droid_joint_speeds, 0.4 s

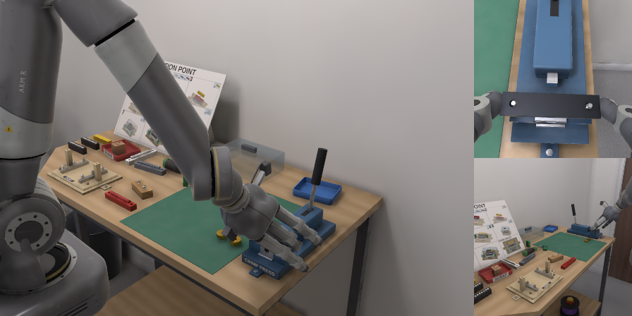R joints 14 7 -28 143 85 34 -47, 476 -198 74, 64 3 -77, 4 -100 0, 94, tips 0 -62 176, 30 95 176, 0 56 178, -30 95 176. Torso joints 663. Camera -176 -710 637, 66 62 -42, 68 -73 0

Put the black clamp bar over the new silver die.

[0.01, 0.06, 0.00, 0.01, 0.11, 0.03, -0.13, 0.48, 0.000, -0.030, 0.001, 0.000, -0.003, 0.000, 0.000, 0.047, 0.006, 0.000, 0.000, 0.000, 0.000]
